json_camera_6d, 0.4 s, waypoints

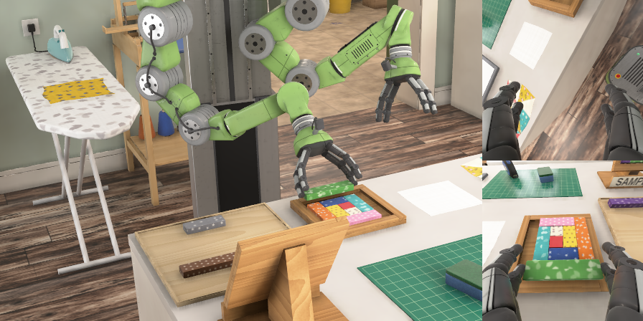R 211 55 1890, 32 85 -41, -93 19 -32, 124, tips 18 -70 146, 18 70 147, -18 70 146, -18 -71 147. L 441 -126 2114, 7 99 -10, -71 12 69, 126, tips 18 74 147, 18 -74 147, -18 -74 147, -18 74 147. Base. Camera 857, -6 -92 -39
{"right": {"position": [0.211, 0.055, 1.890], "rotation": [0.194, -0.486, -0.852, -0.927, 0.193, -0.321], "gripper": 0.124, "thumb": [0.018, -0.070, 0.146], "index": [0.018, 0.070, 0.147], "middle": [-0.018, 0.070, 0.146], "ring": [-0.018, -0.071, 0.147]}, "left": {"position": [0.441, -0.126, 2.114], "rotation": [-0.697, -0.025, -0.717, -0.714, 0.115, 0.690], "gripper": 0.126, "thumb": [0.018, 0.074, 0.147], "index": [0.018, -0.074, 0.147], "middle": [-0.018, -0.074, 0.147], "ring": [-0.018, 0.074, 0.147]}, "base": [0.000, 0.000, 0.000]}

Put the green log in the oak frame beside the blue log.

{"right": {"position": [0.213, 0.063, 1.894], "rotation": [0.190, -0.484, -0.854, -0.930, 0.190, -0.314], "gripper": 0.124, "thumb": [0.018, -0.070, 0.146], "index": [0.018, 0.070, 0.146], "middle": [-0.018, 0.067, 0.147], "ring": [-0.018, -0.066, 0.148]}, "left": {"position": [0.442, -0.126, 2.114], "rotation": [-0.697, -0.025, -0.716, -0.714, 0.115, 0.691], "gripper": 0.126, "thumb": [0.018, 0.074, 0.147], "index": [0.018, -0.074, 0.147], "middle": [-0.018, -0.074, 0.147], "ring": [-0.018, 0.074, 0.147]}, "base": [0.000, 0.000, 0.000]}
